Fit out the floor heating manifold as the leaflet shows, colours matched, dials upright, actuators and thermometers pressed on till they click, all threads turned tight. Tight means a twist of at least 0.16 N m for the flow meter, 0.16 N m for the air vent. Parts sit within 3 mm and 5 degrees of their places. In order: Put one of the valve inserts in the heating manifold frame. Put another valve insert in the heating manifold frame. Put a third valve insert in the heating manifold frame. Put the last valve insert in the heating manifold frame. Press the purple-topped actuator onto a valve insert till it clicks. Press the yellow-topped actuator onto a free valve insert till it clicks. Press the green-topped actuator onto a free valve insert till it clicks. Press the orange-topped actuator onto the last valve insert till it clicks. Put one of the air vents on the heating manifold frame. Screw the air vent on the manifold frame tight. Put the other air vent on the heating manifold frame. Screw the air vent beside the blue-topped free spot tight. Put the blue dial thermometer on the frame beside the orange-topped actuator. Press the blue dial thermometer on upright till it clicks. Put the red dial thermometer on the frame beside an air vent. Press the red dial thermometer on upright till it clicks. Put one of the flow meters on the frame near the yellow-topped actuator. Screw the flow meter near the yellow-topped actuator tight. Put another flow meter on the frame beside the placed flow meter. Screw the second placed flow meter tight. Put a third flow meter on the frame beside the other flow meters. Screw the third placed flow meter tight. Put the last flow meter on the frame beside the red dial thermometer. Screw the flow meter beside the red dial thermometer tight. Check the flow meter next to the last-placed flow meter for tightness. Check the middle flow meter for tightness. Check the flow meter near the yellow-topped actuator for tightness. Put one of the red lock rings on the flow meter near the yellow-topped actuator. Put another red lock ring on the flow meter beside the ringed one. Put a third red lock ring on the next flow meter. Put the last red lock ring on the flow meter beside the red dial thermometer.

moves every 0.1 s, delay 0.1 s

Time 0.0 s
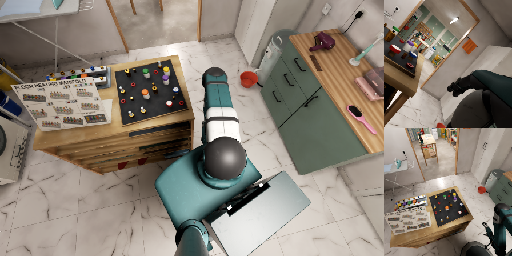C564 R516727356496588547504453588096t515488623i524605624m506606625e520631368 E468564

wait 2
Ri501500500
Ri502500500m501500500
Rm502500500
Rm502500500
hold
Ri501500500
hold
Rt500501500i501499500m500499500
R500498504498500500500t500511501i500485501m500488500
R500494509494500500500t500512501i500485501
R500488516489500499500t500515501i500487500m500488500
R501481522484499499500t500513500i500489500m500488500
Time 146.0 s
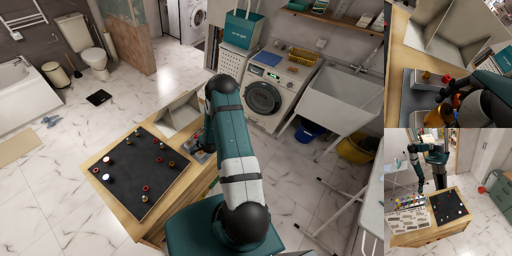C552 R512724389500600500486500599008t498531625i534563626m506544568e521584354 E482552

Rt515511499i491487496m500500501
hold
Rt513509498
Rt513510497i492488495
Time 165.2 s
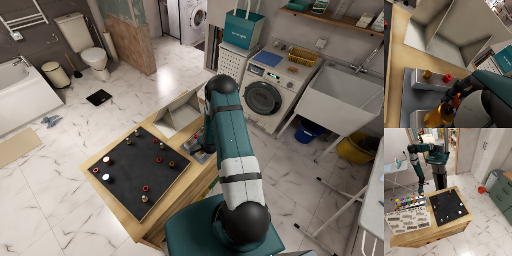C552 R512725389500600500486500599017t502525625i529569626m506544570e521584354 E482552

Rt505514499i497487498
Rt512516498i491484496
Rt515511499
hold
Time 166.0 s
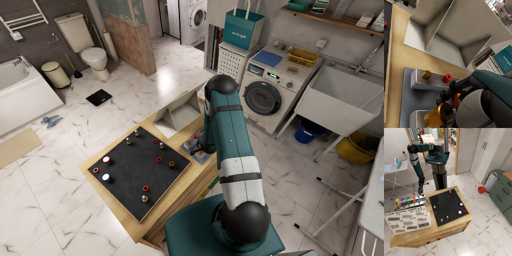C552 R512725389500600500486500599009t504529625i528563626m506544570e521584354 E482552

Rt515516495i492486495
Rt513517495i493484495
Rt511518494
Rt505500500i496500500
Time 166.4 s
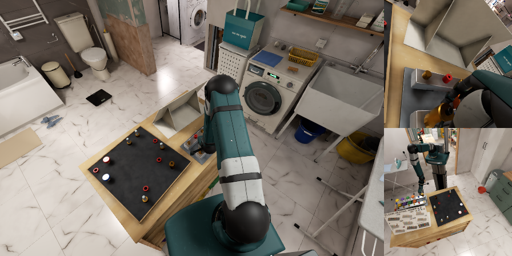C552 R512725389500600500486500599015t516526625i516568626m506544570e521585354 E482552

Rt502497500i498502500
Rt501496500i499504500
Rt498497499i502503499
Rt490499499i509501499
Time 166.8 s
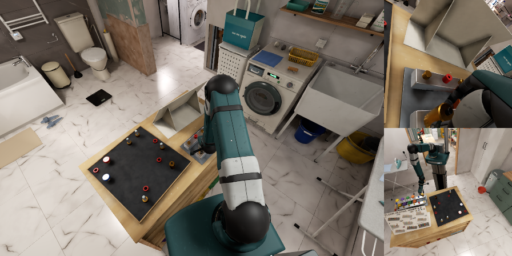C552 R512725389500600500486500599020t517523625i515571626m506544570e521584354 E482552

Rt483504500i516496500
Rt481508500i517492500
Rt489510500i511491500
Rt500513500i501489499
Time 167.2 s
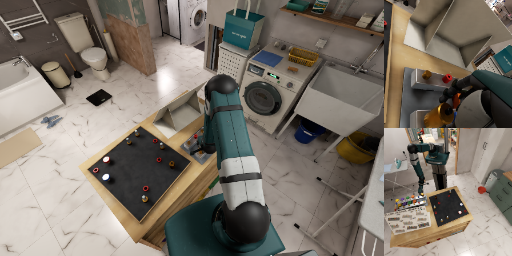C552 R512725389500600500486500599014t499526625i532567626m506544570e521584354 E482552

Rt510516499i493485497
Rt513516498i490484495
Rt515510499i492488496
Ri492488496
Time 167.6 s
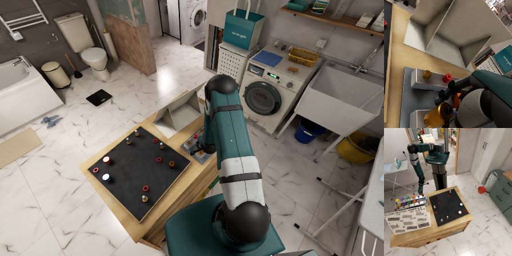C552 R512725389500600500486500599003t501534625i531560625m506544570e521584354 E482552

Rt514509497i492489495
Rt514511497i491488495
Rt514513495i491488494
Rt514515495i492486494
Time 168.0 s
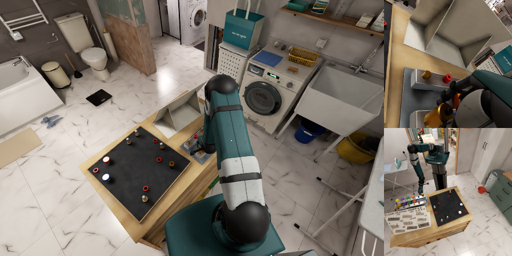C552 R512725389500600500486500599010t506529625i526564626m506544570e521584354 E482552

Rt514516494i494485494
Rt512518495i495484495
Rt510519494
Rt503499500i496502500
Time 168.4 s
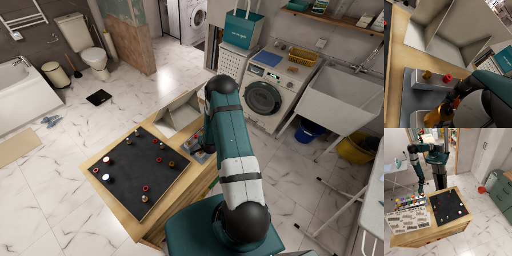C552 R512725389500600500486500599015t515526625i517568626m506544570e521585354 E482552

Rt501496500i498504500
R500500500t499495500i500504500
Rt493497500i506502500
Rt486501500i514498500
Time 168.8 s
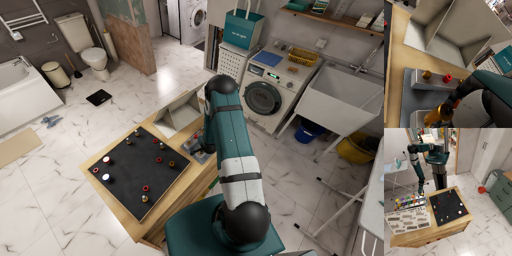C552 R512725389500600500486500599020t517523625i515572626m506544570e521585354 E482552

Rt482507500i518493500
Rt486510500i514491500
Rt495511499i505490499
Rt506515499i495486497
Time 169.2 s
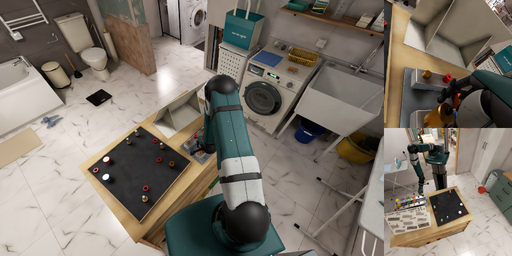C552 R512725389500600500486500599011t498528625i534565626m506544570e521585354 E482552

Rt513516498i491484495
Rt515511499i492488496
hold
Rt515511498i492489496
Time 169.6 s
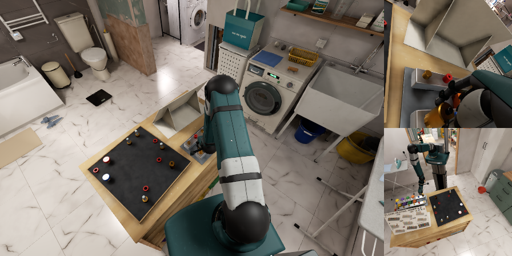C552 R512725389500600500486500599005t501532625i531560625m506544570e521585354 E482552

Rt515512497i492488495
Rt515513496i491488495
Rt515515495i491487494
Rt515517495i492486495
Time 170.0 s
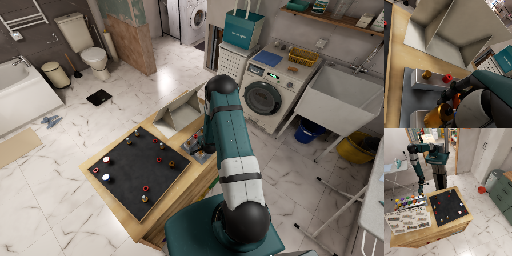C552 R512725389500600500486500599012t506527625i525564626m506544570e521585354 E482552

Ri494485495
Rt511519494
Rt505500499i496501500
Rt503497499i497504500
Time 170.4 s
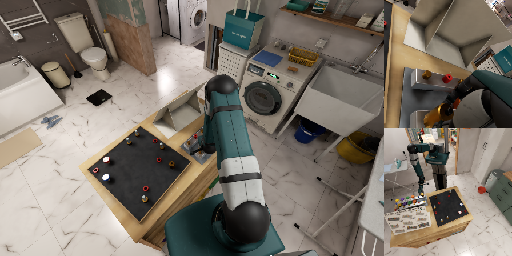C552 R512725389500600500486500599015t516526625i516567626m506544570e521585354 E482552

Rt501496500i498505500
Rt497497500i504503500
Rt489500500i511500500
Rt483505500i517495500
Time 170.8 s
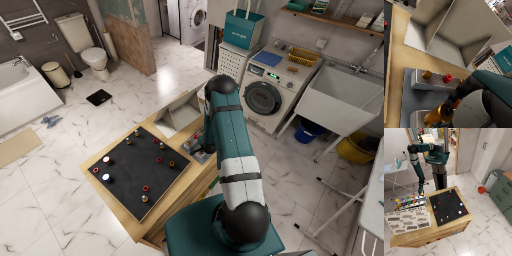C552 R512725389500600500486500599021t514522625i519572626m506544570e521585354 E482552

Rt482509500i516492500
Rt491510500i509491499
Rt502513499i499488498
Rt511516499i492484496
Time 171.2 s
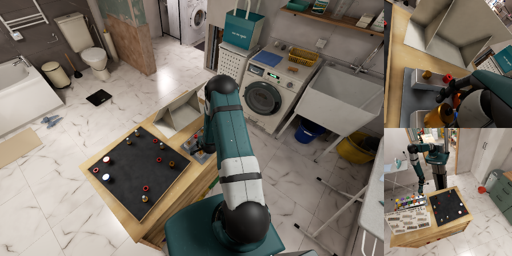C552 R512725389500600500486500599006t498531625i533562625m506544570e521585354 E482552

Rt513516497i491484495
R500500500t514510499i492488496
Rt515510498
Rt515511498i491489495
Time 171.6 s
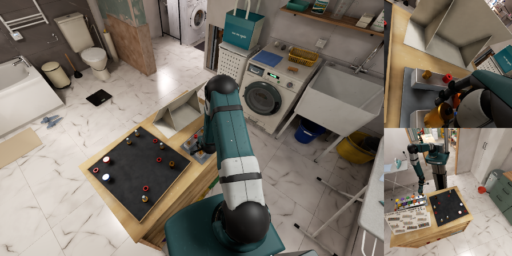C552 R512725389500600500486500599005t501532625i531561625m506544570e521585354 E482552

Rt516512497i491488495
Rt516514496i491488495
Rt516515495i492486495
Rt515517494i493485494
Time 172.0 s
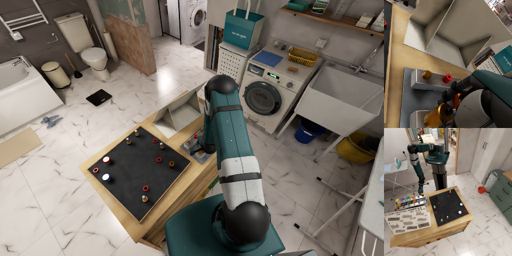C552 R512725389500600500486500599013t509527625i523566626m506544570e521585354 E482552

Ri495484494
hold
Rt502498500i497502500
Rt501495500i498504500
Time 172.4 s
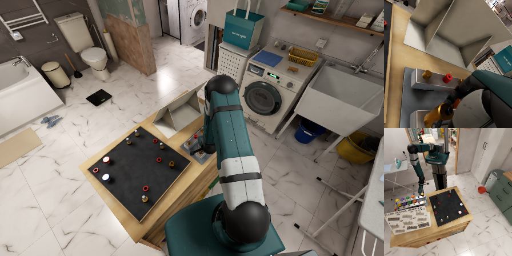C552 R512725389500600500486500599015t517526625i516568626m506544570e521585354 E482552

Rt498495500i500504500
Rt492498500i508502500
Rt484503500i515497500
Rt482508500i518493500
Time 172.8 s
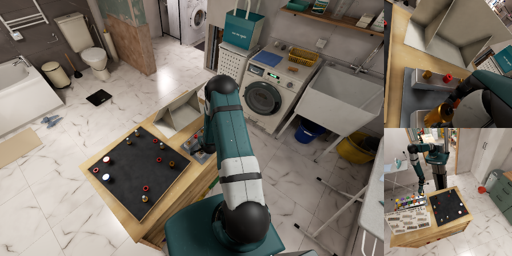C552 R512725389500600500486500599020t510522625i522572626m506544570e521585354 E482552

Rt487510500i512491500
Rt498512500i503489499
Rt508515499i494485497
Rt513516498i491483495
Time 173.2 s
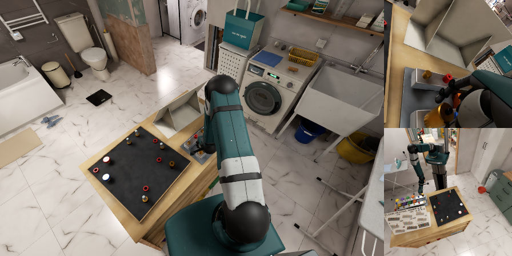C552 R512725389500600500486500599006t499532625i533561625m506544570e521585354 E482552

Rt514511499i492488496
Rt514510499
R500500500t514509498i491489495
Rt514510497i491489495
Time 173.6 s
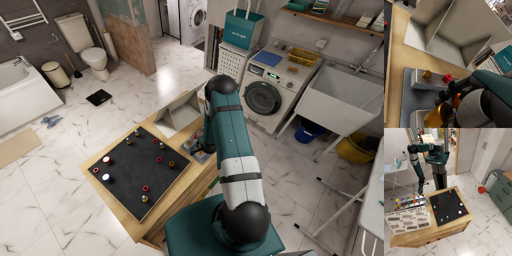C552 R512725389500600500486500599005t502533625i531561626m506544570e521585354 E482552

Rt515512496i491488495
Rt515514495i492487494
Ri493485494
Rt513517494i494484494
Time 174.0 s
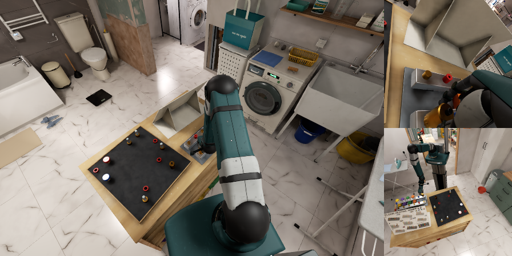C552 R512725389500600500486500599013t511527625i521567626m506544570e521585354 E482552

Ri496483495
Rt504499499i496501500
Rt502496499i498504500
Rt500495500i500504500
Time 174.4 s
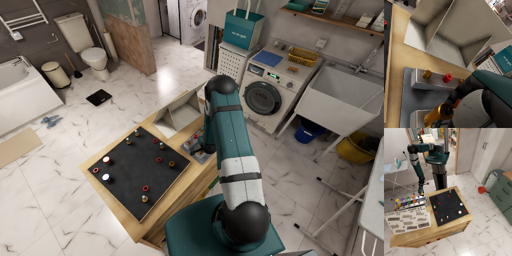C552 R512725389500600500486500599016t517525625i515569626m506544570e521585354 E482552

Rt495497500i505503500
Rt487501500i513499500
Rt481506500i517494500
Rt483509500i515492500
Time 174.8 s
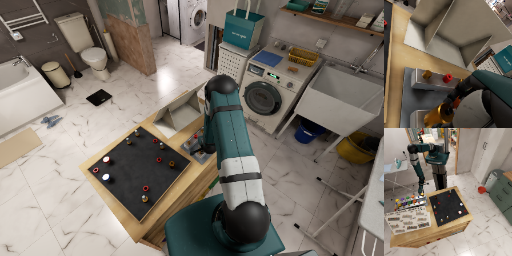C552 R512725389500600500486500599020t510523625i523572626m506544570e521585354 E482552

Rt493510500i507490499
Rt505514499i497487497
Rt512517498i491484495
Rt515511499i492487496
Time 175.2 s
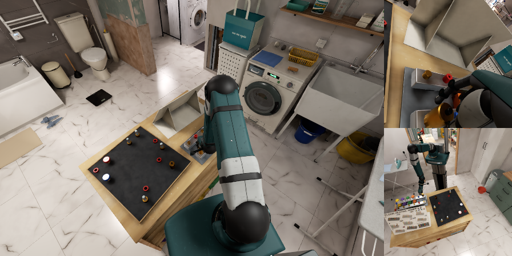C552 R512725389500600500486500599004t500533625i532561625m506544570e521585354 E482552

hold
Rt515510498i492488496
Rt515512497i491488495
Rt515513496i490488495
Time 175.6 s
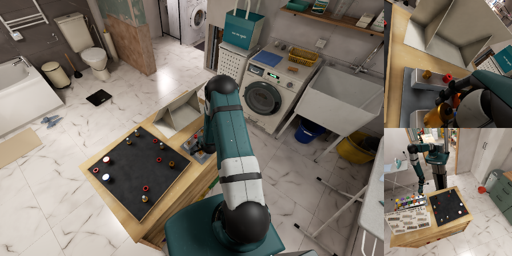C552 R512725389500600500486500599008t503530625i530562625m506544570e521585354 E482552

Rt515514496i491487495
Rt515516495i492486495
Rt514518495i494485495
Rt511519494
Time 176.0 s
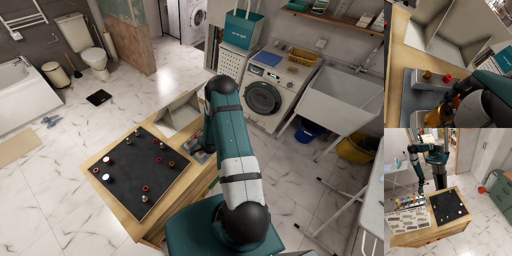C552 R512725389500600500486500599014t511526625i520567626m506544570e521585354 E482552

Rt504501499i496501500
Rt503498499i498503500
Rt502496500i498505500
Rt498497500i502503500
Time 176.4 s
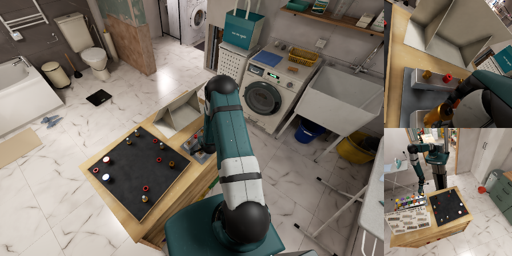C552 R512725389500600500486500599019t517524625i515571626m506544570e521585354 E482552

Rt490499500i509501500
Rt483504500i516496500
R500501500t482508500i517492500
Rt489510499i511491499
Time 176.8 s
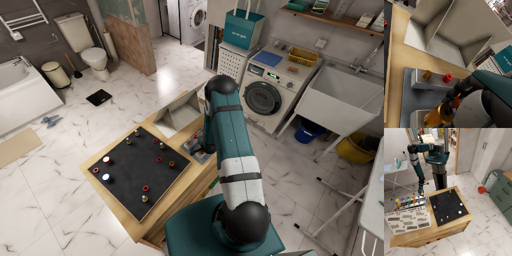C552 R512725389500600500486500599018t505524625i527570626m506544570e521585354 E482552

Rt500512499i501488498
Rt510516498i493485496
Rt513516498i491484495
Rt514510499i492488496
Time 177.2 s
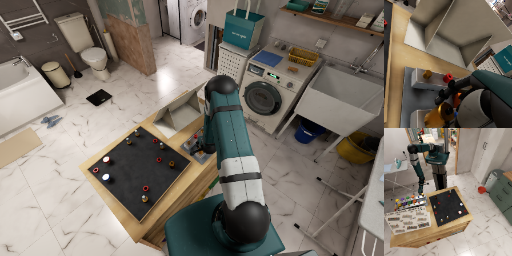C552 R512726389500600500486500599004t500533624i532560625m506544570e521585354 E482552

Rt515510499i492488496
Rt515510498i491488495
Rt515512497i491488495
Rt515513496i491487495
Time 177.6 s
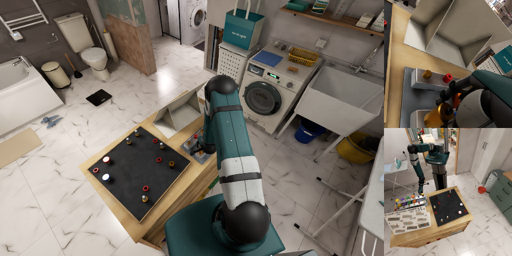C552 R512725389500600500486500599008t503530625i529563626m506544570e521585354 E482552

Rt516515495i492486494
Ri493485495
Rt513518494i494484494
Ri497483495
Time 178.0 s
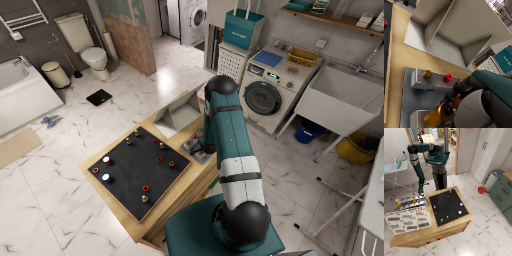C552 R512726389500600500486500599015t514526625i517567626m506544570e521585354 E482552

Rt504499500i497502500
Rt501496500i499504500
Rt499495500i500504500
Rt493497500i507502500
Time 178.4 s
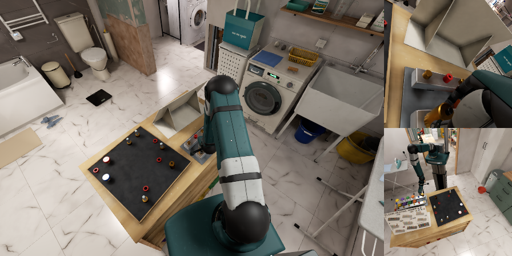C552 R512725389500600500486500599019t518523625i515571626m506544570e521585354 E482552

Rt486502500i514498500
Rt481507500i517493500
Rt485510499i513491499
Rt495511499i505490499
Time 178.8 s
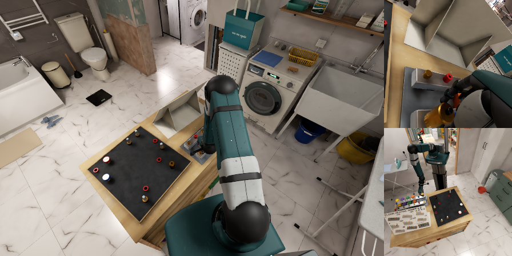C552 R512725389500600500486500599013t499527625i532566626m506544570e521585354 E482552

Rt506514499i496487497
Rt512516499i491484496
Rt515511500i492488497
Rt514510499i492488496
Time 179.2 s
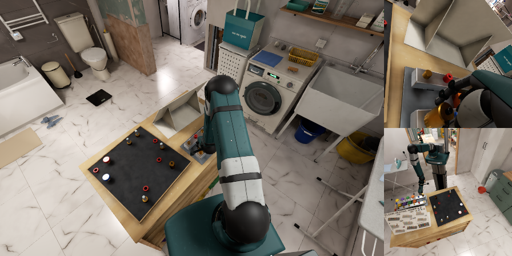C552 R512725389500600500486500599004t501534625i531560625m506544570e521585354 E482552

Rt514510498
Rt515511497i492488495
Rt515513496i491488494
Rt515514495i491487494
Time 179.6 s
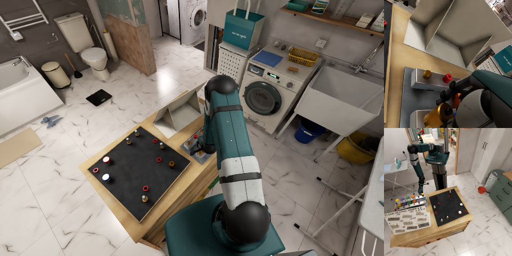C552 R512725389500600500486500599009t504529625i528563626m506544570e521585354 E482552

Rt515516495i492486495
Rt513517494i494484495
Rt511518494
Rt506500500i496501500
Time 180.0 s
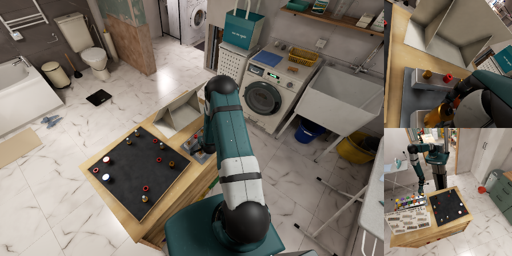C552 R512726389500600500486500599014t512526625i517567626m506544570e521585354 E482552

Rt506497500i498504500
Rt505496500i499505500
Rt498497500i503503500
Rt489500500i511500500
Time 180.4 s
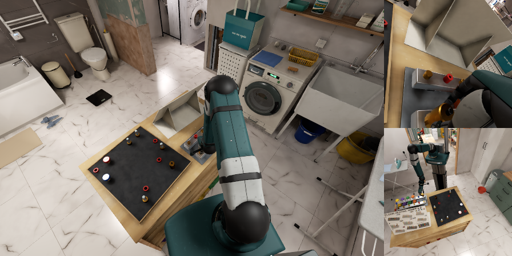C552 R512725389500600500486500599020t517523625i515572626m506544570e521585354 E482552

Rt482505500i516495500
Rt482508500i516491500
Rt491510499i509490499
Rt502513499i499488498
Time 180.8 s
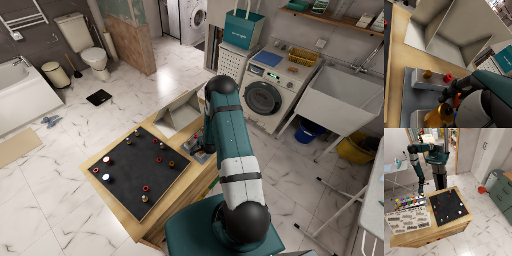C552 R512725389500600500486500599013t499527625i533566626m506544570e521585354 E482552

Rt511516499i492484496
Rt513516498i491485495
Rt514510499i492488496
Rt515510499
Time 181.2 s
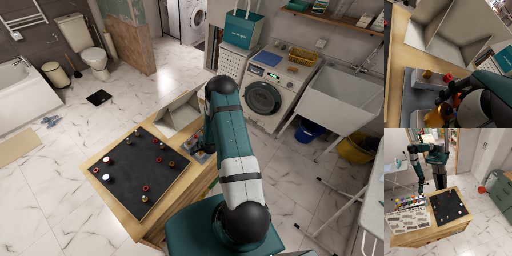C552 R512725389500600500486500599004t500533625i532560625m506544570e521585354 E482552

Rt515510498i491488495
Rt517511497i491488495
Rt518512496i491488494
Rt519513496i492488495
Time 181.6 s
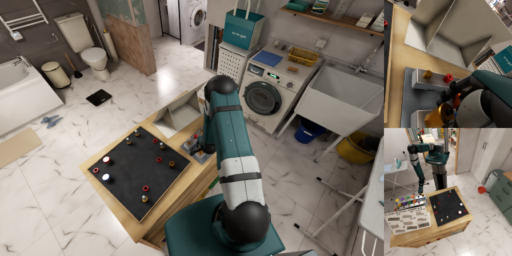C552 R512726389500600500486500599008t500531624i527562626m506544570e520585354 E482552

Rt520515496i493487495
Ri494486495
Rt519517496
Rt511497500i495504500
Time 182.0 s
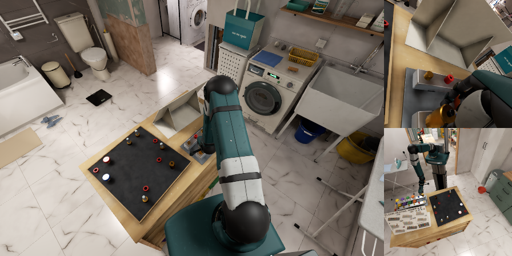C552 R511726389500600500485500599013t509527625i519566626m506544570e520585354 E482552

Rt505494500i496507500
R507500501500502500500t498493500i499507500
R505500500t490497500i507503500
R501500500t483503500i514497500
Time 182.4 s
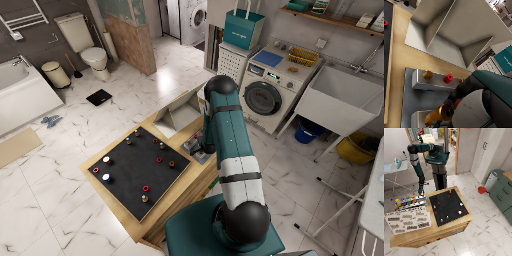C552 R512726389500600500486500599021t517522625i516572625m506544570e520585354 E482552

Rt481508500i517493500
Rt487510500i512491500
Rt498512500i503489499
Rt508515499i494485497
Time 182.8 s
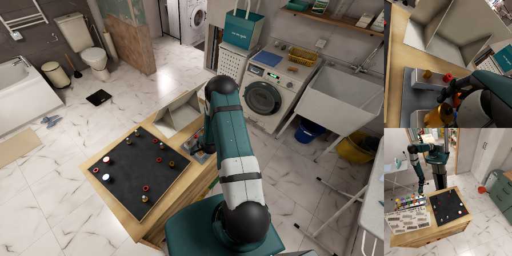C552 R512726389500600500487500599010t497529625i534565626m506544570e521585354 E482552

Rt513516498i491484495
Rt515510499i492487496
Ri492488496
Rt514509498i492489495
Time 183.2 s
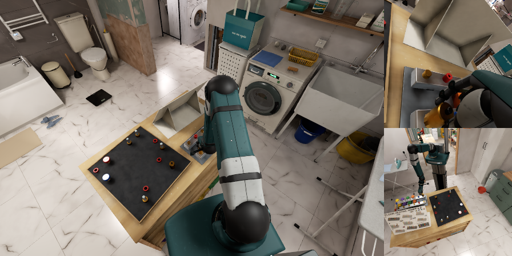C552 R512726389500600500487500599003t502534625i531561626m506544570e521585354 E482552

Rt515509497i491488495
Rt517510497i491488495
Rt518511496i491488495
Rt518515496i492487495
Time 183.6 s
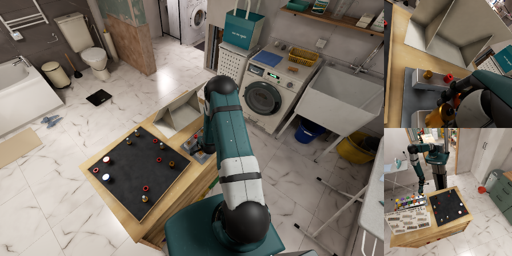C552 R512726389500600500486500599009t502529624i526563626m506544570e521585355 E482552

Ri493486495
Rt518517496
Rt514514497i497487496
Rt513505499i498496498
